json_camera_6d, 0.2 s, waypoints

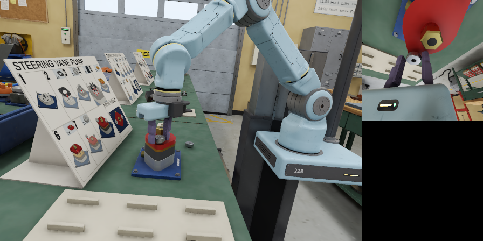R -43 38 616, -9 96 27, 69 -14 71, 37. Camera 312, 9 -96 -28
{"arm": {"position": [-0.043, 0.038, 0.616], "rotation": [-0.722, -0.248, 0.647, 0.687, -0.139, 0.713], "gripper": 0.037}}

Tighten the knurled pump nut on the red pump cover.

{"arm": {"position": [-0.050, 0.036, 0.621], "rotation": [-0.950, -0.154, 0.271, 0.301, -0.233, 0.925], "gripper": 0.037}}
